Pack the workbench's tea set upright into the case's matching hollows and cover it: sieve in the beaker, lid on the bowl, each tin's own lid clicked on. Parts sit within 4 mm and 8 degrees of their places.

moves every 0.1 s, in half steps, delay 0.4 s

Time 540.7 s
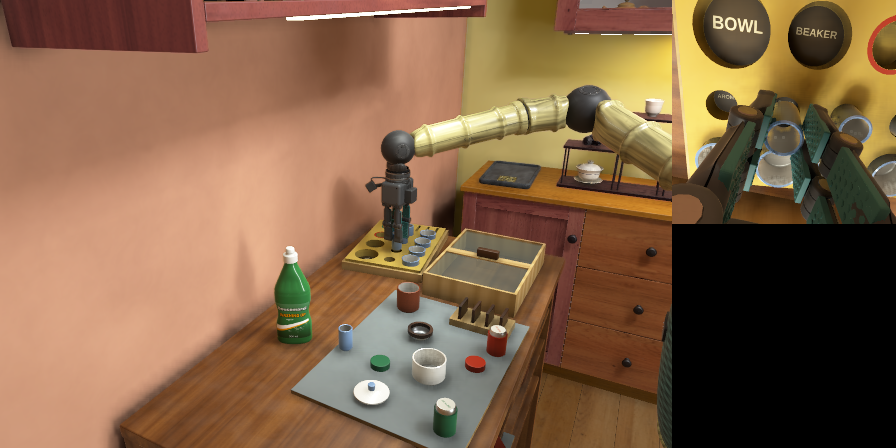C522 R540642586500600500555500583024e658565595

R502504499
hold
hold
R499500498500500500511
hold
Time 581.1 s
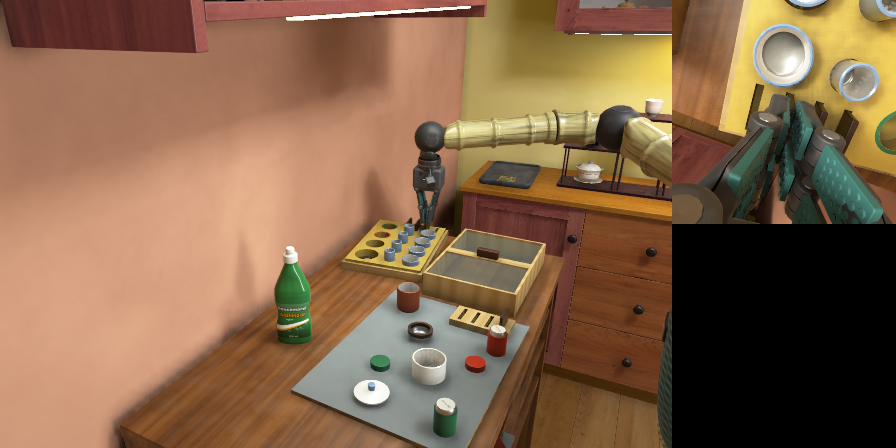C522 R566645620500600500408500539005e684580603

hold
R500500500500500500510
R500500500500500500507
hold
R499498498
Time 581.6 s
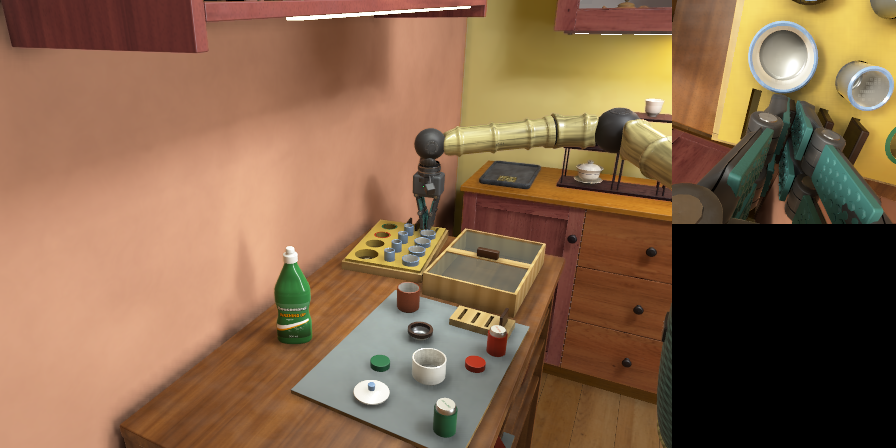C522 R566648620500600500408500539005e684581603

R499488498
R499470498
R500450497500500500503
R500434497
R501434489
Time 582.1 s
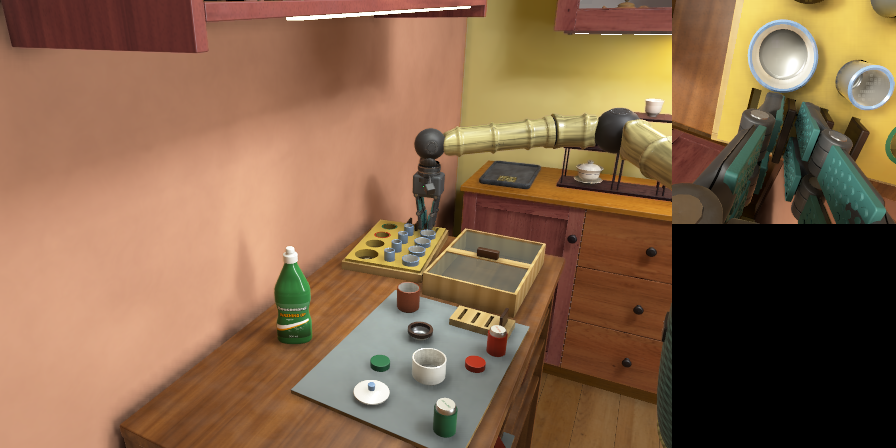C522 R566648621500600500408500539013e684581603

R503448472
R508468445
R512486419500502500500e518498501
R516494401e517504502
R516498395499504498500e516498500
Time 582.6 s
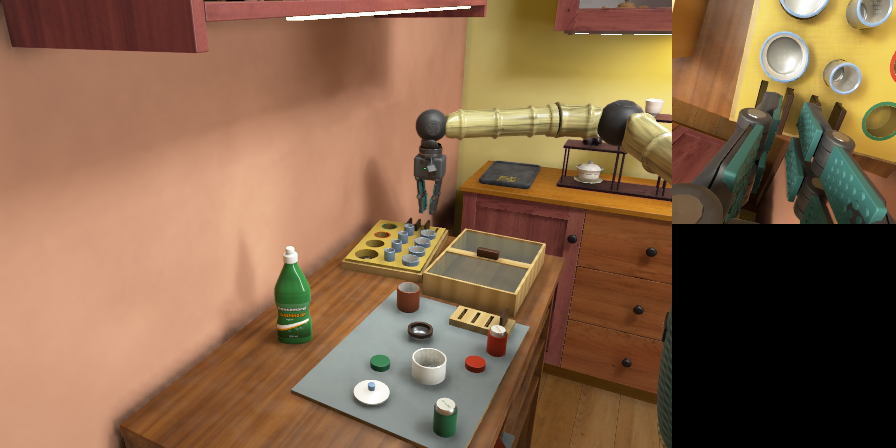C522 R566634619500600500408500540016e685576603

R517498392
R517498389499504498500
R518498391
R518498394497504500500
R517500392497506500500
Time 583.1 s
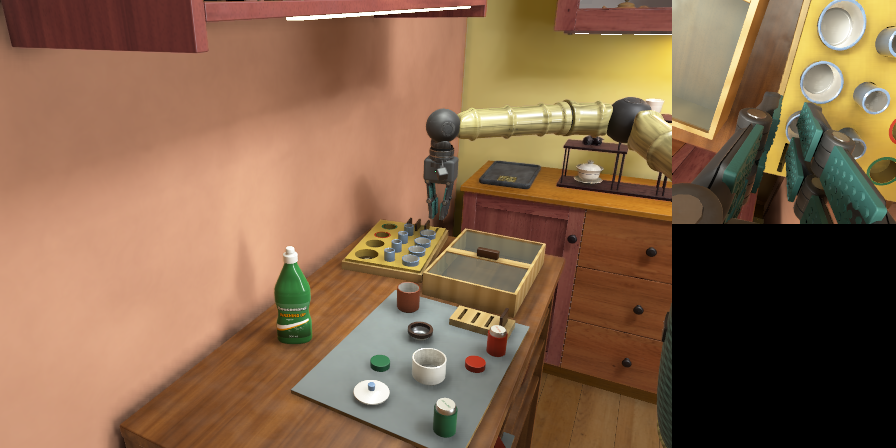C522 R570631595500600501409500542016e689574602

R517500392e483494498
R517498392499504498500
R517498392499506498500
R517498392
R515498391498504501500
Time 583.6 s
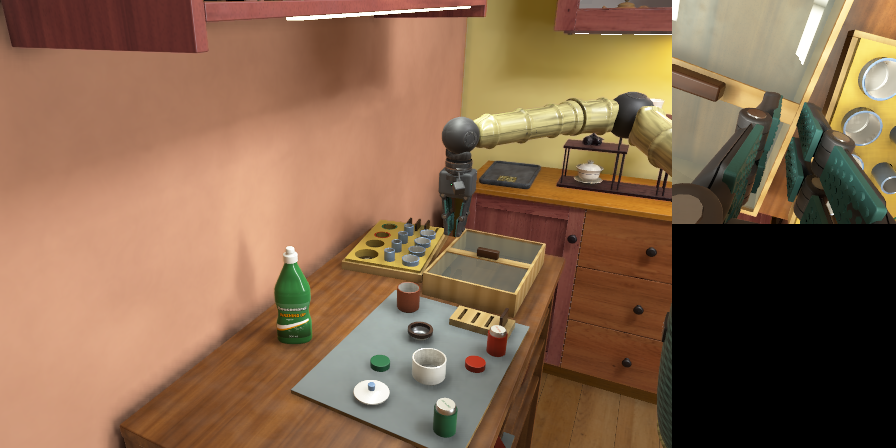C522 R575631565500600500411500545016e689570602

R515498394498506501500e456486489
R517500392499504498500
R517500392499504498500
R515498391
R517498392497502500500
